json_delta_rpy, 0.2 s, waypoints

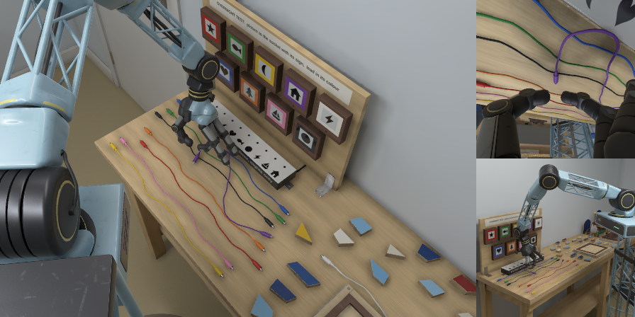R 576 -238 61, -31 15 -94, -54 -84 5, 18, tips 0 -22 158, 30 125 157, 0 19 160, -30 124 157. Base. Camera -302 -284 1156, 60 -6 -80, -10 -99 0

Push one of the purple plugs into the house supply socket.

{"arm": {"position": {"x": -0.6, "y": -0.2, "z": -3.0}, "rotation": {"roll": -0.3, "pitch": -0.4, "yaw": 0.3}, "grip": 0.11, "thumb": {"thumb_x": 0.0, "thumb_y": -0.1, "thumb_z": -0.1}, "index": {"index_x": 0.0, "index_y": 0.0, "index_z": 0.5}, "middle": {"middle_x": 0.0, "middle_y": -0.4, "middle_z": 0.0}, "ring": {"ring_x": 0.0, "ring_y": 0.0, "ring_z": 0.5}}, "base": {"forward": -0.1, "left": 0.0, "turn_left": 0.0}}
